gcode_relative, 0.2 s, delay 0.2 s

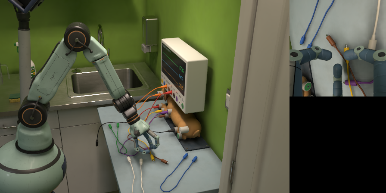R 462 -147 54, 43 -41 -80, -57 56 -59, 25, tips 0 -21 132, 18 10 133, -18 10 133. Camera 130 -1302 887, 23 88 -43, 97 -25 -1

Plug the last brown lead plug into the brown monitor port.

G91 G1 X0.0 Y0.0 Z0.0 A0.0 B0.0 C0.0 S25.3
